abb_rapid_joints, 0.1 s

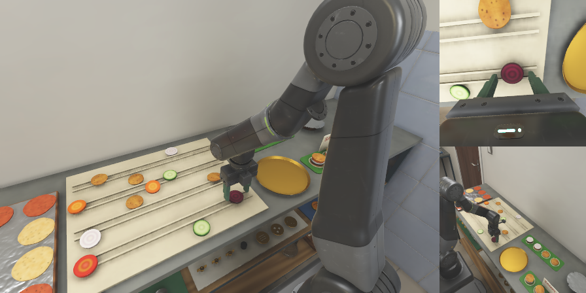R joints -11 27 108 0 45 12, 435 9 43, 0 0 -100, -1 -100 0, 67. Torso joints 411. Base. Camera 44 319 601, 69 -41 -60, -49 -87 3
MoveAbsJ [-11.5,27.1,108.1,-0.2,44.9,11.9], vmax, fine, tool0;
g_MoveTo 67.1;
Set_torso [410.9];
Set_base [0.0,0.0,0.0];

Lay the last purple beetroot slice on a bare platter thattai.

MoveAbsJ [-11.4,28.4,108.7,-0.2,43.0,11.9], vmax, fine, tool0;
